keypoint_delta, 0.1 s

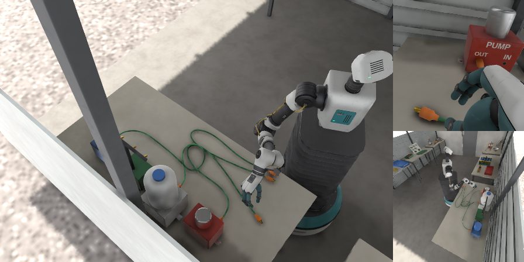R 239 1531 678, 16 86 -48, -84 -14 -53, 27, tips 15 26 124, 24 68 125, 6 68 125, -10 40 66, -22 39 59. Base. Camera 1608, -2 81 58, 100 2 0

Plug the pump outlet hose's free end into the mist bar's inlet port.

R499504499507501505501499498t500500500i500500500r500500500l500500500 B500500500
